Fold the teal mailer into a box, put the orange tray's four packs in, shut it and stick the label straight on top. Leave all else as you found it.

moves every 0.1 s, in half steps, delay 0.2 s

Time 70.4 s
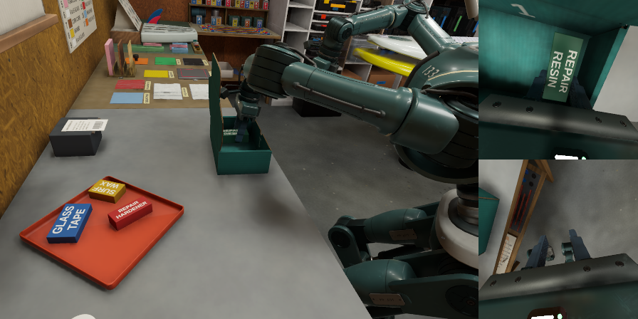C533 R572581485486599510559501581040e648514511 L510608452482598497483500599041e523535381

L500514500
hold
hold
L499508497498500499510
L498504496
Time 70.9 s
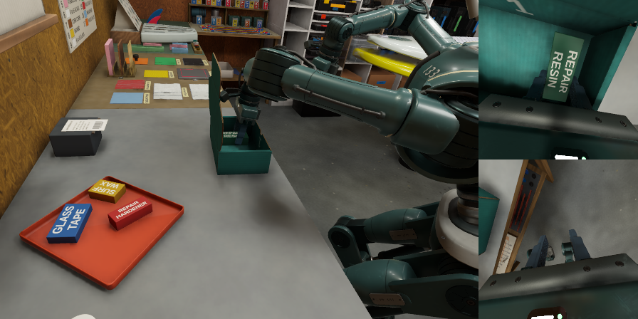C533 R573581485486598510559501581040e648514511 L510610452482598497483500599041e523537381

L499500494
L499486497e500484496
L501466498
L504442500501500503500
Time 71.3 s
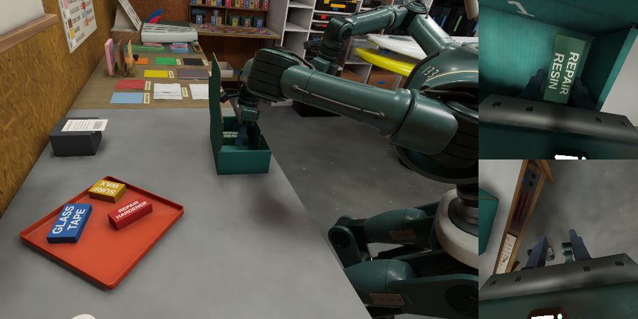C533 R572581485486599510559500581040e648514511 L510610451482598497483500599051e522537381

L507410500
L509392489500500504500
L515416450500502504500e494440446
L520454406498502503500
